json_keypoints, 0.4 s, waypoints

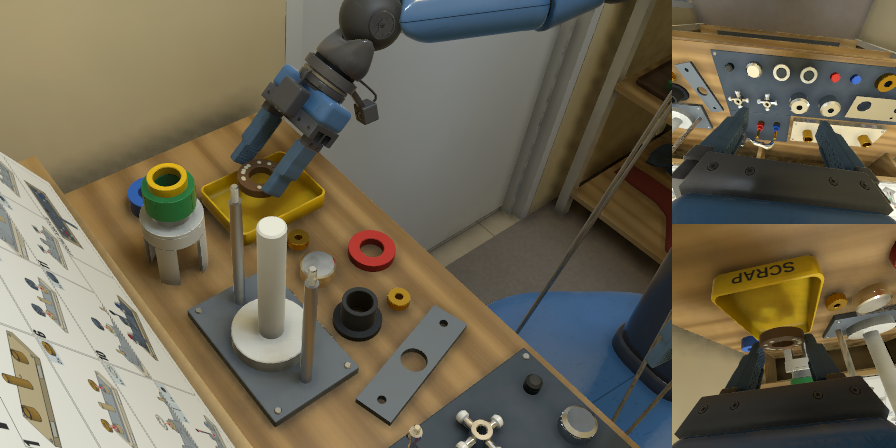R 597 -297 65, 71 7 -71, -10 100 0, 57. L 467 221 184, 28 0 -96, 0 100 0, 94. Base. Camera 916 297 703, -41 -54 -73, -84 54 6
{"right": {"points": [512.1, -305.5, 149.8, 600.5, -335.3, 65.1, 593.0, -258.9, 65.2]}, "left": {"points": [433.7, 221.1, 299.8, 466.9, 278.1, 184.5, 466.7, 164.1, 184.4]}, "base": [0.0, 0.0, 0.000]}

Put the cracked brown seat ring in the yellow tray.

{"right": {"points": [513.1, -305.2, 120.0, 600.6, -329.7, 34.9, 594.0, -264.3, 34.8]}, "left": {"points": [434.2, 221.3, 299.6, 467.4, 278.3, 184.3, 467.1, 164.3, 184.2]}, "base": [0.0, 0.5, -0.001]}
